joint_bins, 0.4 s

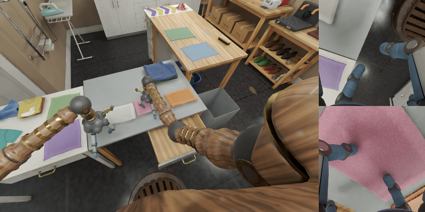R joints -9 27 4 67 -1 -93 95, 731 -165 827, 0 0 -100, 0 -100 0, 80, tips 0 -50 179, 146 0 157, 0 50 179, -146 0 158. L joints 59 58 -102 123 56 -99 135, 515 187 1016, 0 1 -100, -34 -94 -1, 50, tips 0 35 179, 143 0 160, 0 -35 179, -146 0 157. Torso joints 532. Base. Head -20 56. Camera 104 -22 1764, 52 -19 -83, -34 -94 0

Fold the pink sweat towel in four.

128 129 128 124 128 131 128 105 128 128 128 128 128 128 128 128 128 128 128 128 128 128 128 128 128 128 128 65 128 128 128 128 128 128 128 128 128 128 128 128 128 128 128 128 128 128
